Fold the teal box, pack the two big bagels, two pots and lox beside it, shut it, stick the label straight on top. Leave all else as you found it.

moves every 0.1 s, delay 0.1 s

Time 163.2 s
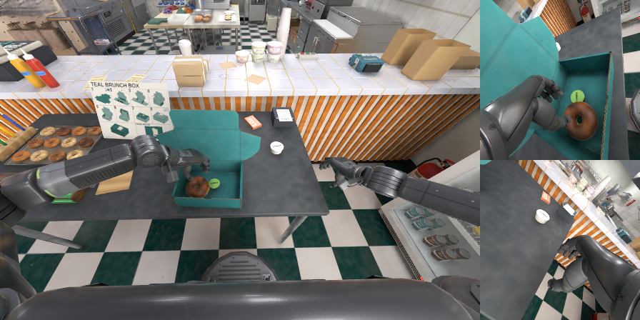C551 R589635341496598517481482597063t515508625i521586626m504586625r488586622l472588610e636560254 L459629339501600501422502437045t515483624i521423625m504423625r487423622l473420610e376570276 E499551

R457503559496506500500t500486500i500513500m500514500r500513500l500509497e475536561 L434508497505473497500
R458503559497506499500t500488500i500512500m500512500r500512500l500508496e469530561 L434507498505473496500
R459503559497506499500l500506497e462526561 L435508497505474497500
R461504558497507499500e457522558 L437507496505474497500
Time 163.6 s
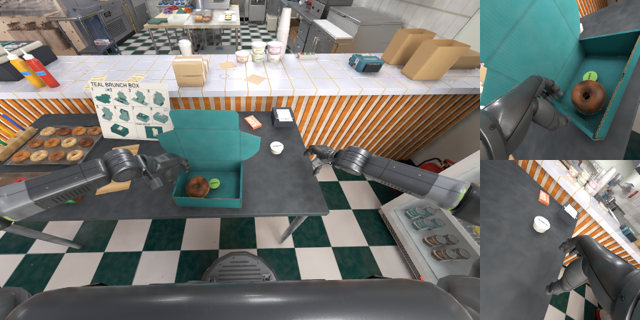C551 R573637364498599512489487599092t515493625i521601626m504600625r488600622l473596606e625573278 L434632338504600509450510414045t515483624i521423625m504423625r487423622l473420610e367565256 E499551

R461503558497507499500e451517556 L437507496505474498500
R461504558497506499500e445513553 L440506497505475498500
R460504559497506499500e438509551 L461504498503483498500
R463503554498506500500e437505544 L485501499
